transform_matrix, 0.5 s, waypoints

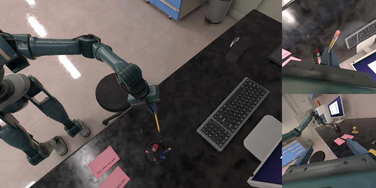R 411 -64 235, 36 92 -14, 90 -38 -19, 110. L 579 518 175, 41 15 -90, 58 71 39, 6. Camera 731 342 776, -36 27 -89, 65 76 -3
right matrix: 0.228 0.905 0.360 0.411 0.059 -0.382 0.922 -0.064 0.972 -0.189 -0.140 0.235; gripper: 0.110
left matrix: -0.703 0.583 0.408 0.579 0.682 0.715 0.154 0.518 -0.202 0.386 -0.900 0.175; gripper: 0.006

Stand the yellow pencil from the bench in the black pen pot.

left matrix: -0.379 0.873 0.309 0.615 0.898 0.265 0.351 0.493 0.224 0.410 -0.884 0.249; gripper: 0.000
